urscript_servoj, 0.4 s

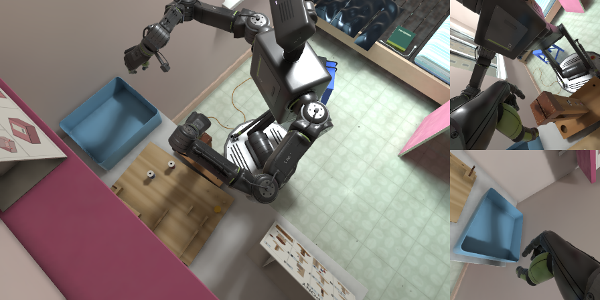R joints 88 48 -65 105 53 -101 36, 537 -279 309, 1 -34 -94, 100 3 0, 12, tips 15 28 124, 15 65 125, 6 43 74, -10 40 66, -22 39 60. L joints 89 32 -68 89 127 -96 -96, 423 67 299, 16 -31 -94, 90 44 1, 46, tips 15 -5 124, 15 -88 125, 7 -43 74, -10 -40 66, -21 -39 59. Torso joints 403. Base. Camera 515 513 1261, -15 -33 -93, -91 41 1
servoj([1.5341, 0.8411, -1.1285, 1.8273, 0.9268, -1.7592, 0.6265]) # right
rq_move(224) # right
set_thumb([0.015, 0.028, 0.124]) # right
set_index([0.015, 0.065, 0.125]) # right
set_middle([0.006, 0.043, 0.074]) # right
set_ring([-0.010, 0.040, 0.066]) # right
set_little([-0.022, 0.039, 0.060]) # right
servoj([1.5540, 0.5665, -1.1874, 1.5453, 2.2239, -1.6725, -1.6721]) # left
rq_move(133) # left
set_thumb([0.015, -0.005, 0.124]) # left
set_index([0.015, -0.088, 0.125]) # left
set_middle([0.007, -0.043, 0.074]) # left
set_ring([-0.010, -0.040, 0.066]) # left
set_little([-0.021, -0.039, 0.059]) # left
set_torso([0.403])
set_base([0.000, 0.000, 0.0000])

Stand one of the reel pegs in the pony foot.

servoj([1.5428, 0.8370, -1.1254, 1.8207, 0.9314, -1.7650, 0.6213]) # right
set_thumb([0.015, 0.028, 0.125]) # right
set_index([0.015, 0.066, 0.125]) # right
set_middle([0.007, 0.043, 0.074]) # right
set_little([-0.021, 0.039, 0.060]) # right
servoj([1.5915, 0.5570, -1.1927, 1.5251, 2.2511, -1.6847, -1.6618]) # left
set_thumb([0.015, -0.004, 0.124]) # left
set_index([0.015, -0.089, 0.125]) # left
set_torso([0.399])
set_base([0.000, 0.000, -0.0002])
